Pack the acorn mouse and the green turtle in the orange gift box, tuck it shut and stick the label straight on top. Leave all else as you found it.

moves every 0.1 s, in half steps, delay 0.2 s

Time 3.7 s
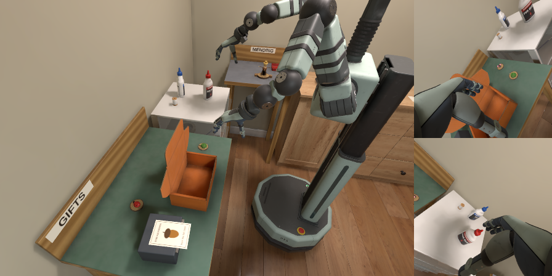C542 R525596501500600500410500543080t513490603i518589604m503590605r489590602e615535506 L522621393501600500590499456081t513510603i518411604m503410605r489410602e578530414

B500503501
B501510503
B502518506
B503526509
B503534512
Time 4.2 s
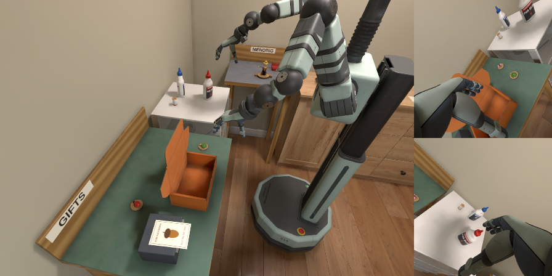C542 R525596501500600500410500543080t513490603i518589604m503590605r489590602e614535504 L523620392500600500590499457081t513510603i518411604m503410605r489410602e578530412

B503541515
B504547517
B505551518
B505556519
B505558520
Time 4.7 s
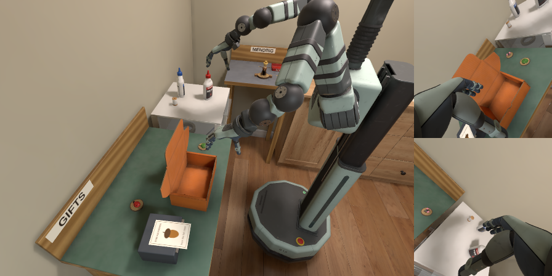C542 R514596480500600500408500539080t513490603i518589604m503590605r489590602e602535486 L516621372501600500592499460081t513510603i518411604m503410605r489410602e570530392

R502498498 B505561521
B505562522
B505562522
B505559521
B505558520
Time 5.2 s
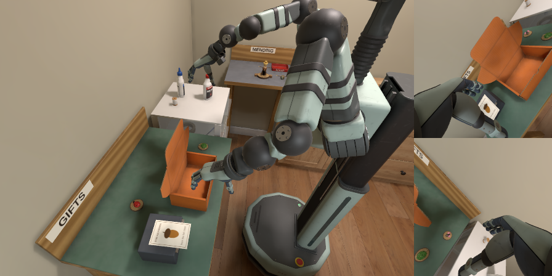C542 R494596438500600500405500531080t513490603i518589604m503590605r489590602e583535454 L505621330501600500595499468081t513510603i518411604m503410605r489410602e558530358

B504554519
L504496504 B504550518
B504545516
B504539514
B503531511
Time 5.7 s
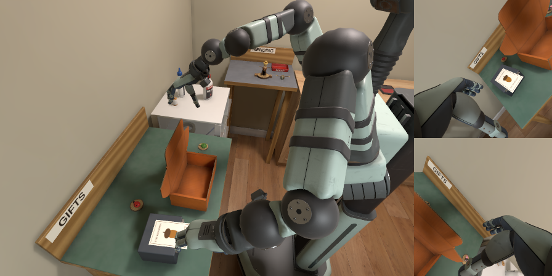C542 R480596399500600500403500524080t513490603i518589604m503590605r489590602e568535422 L499621292501600500597499475081t513510603i518411604m503410605r489410602e550530325

B502523508
B501515505
B501508503
hold
hold
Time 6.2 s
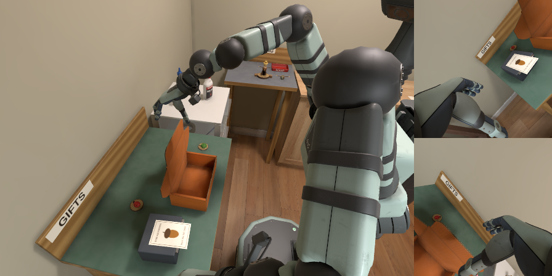C542 R474596379500600500402500520080t513490603i518589604m503590605r489590602e561535406 L497621273501600500598499479081t513510603i518411604m503410605r489410602e547530308

hold
hold
hold
hold
hold
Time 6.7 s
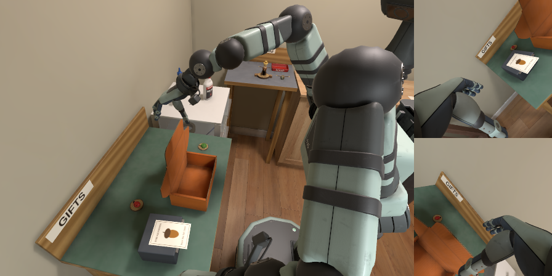C542 R474596379500600500402500520080t513490603i518589604m503590605r489590602e560535405 L497620273501600500598499479081t513510603i518411604m503410605r489410602e547530307

hold
hold
Ri499500500m500492500r500497501
Ri497500500m500471494r500480500
Ri496500500m501454476r501451484
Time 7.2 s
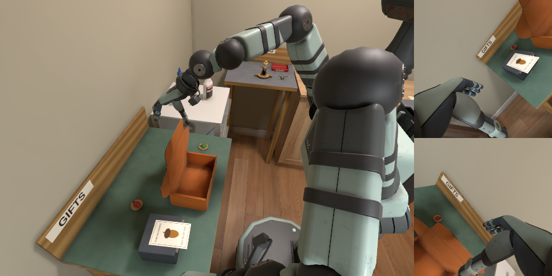C542 R474596379500600500402500520080t513490603i518589604m503590605r489590602e560535405 L497621273501600500598499479081t513510603i518411604m503410605r489410602e547530306

Ri496500500m502459464r502450462
Rm502478468r502469457
Rr501492473
Rr501499490
Rm500500495r500500495
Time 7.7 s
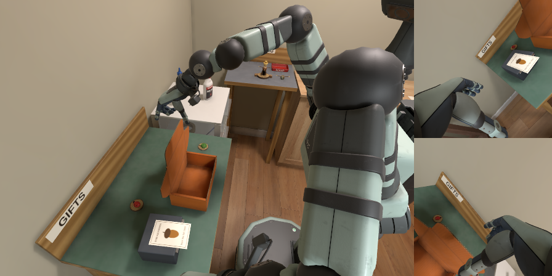C542 R474596378500600500402500520062t513490603i513589604m505540576r491536576e560535405 L497621272501600500598499479081t513510603i518411604m503410605r489410602e547530306

R510502506500496500500t500502501i500493502 L502498506500504500500t500498501i500502501m500502500r500503500
R529514519500484500500t500506501i500490498m500500498 L495500522500518502500t500495501i500506501m500506500r500506500
R549528532500474500500t500508500i500488493 L490502536498530506500t500491501i500509501m500509500r500509500
R558536543500468500500t500510496i500490489 L490502544498536506500t500490500i500510500m500510500r500510500
R556538542498466500500t500509493i500493490 L490500544498536506500t500495500i500504500m500505500r500505500
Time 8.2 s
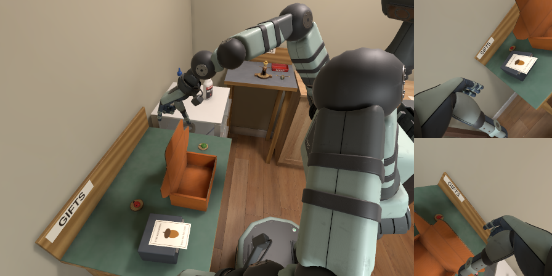C542 R475596379500600500402500517058t513490604i513585605m505537562r491534556e562534409 L497621273501600500597499477081t513509604i518412605m503412605r490412602e546530306

R546534536498470500500t500506494 L488502542500534506500t500496500i500504500m500505500r500505500
R537534532500472500500i500498497 L488502538500534504500t500497500i500502500m500501500r500504500
R536542538500470500500t500497491 L489504534500534504500t500484500i500508500m500504500
R540550544500468500500t499499491 L490502536498532506500t500498500i500501500m500502500r500501500
R540554548500466500500t500503493 L490502540498534506500m500502500
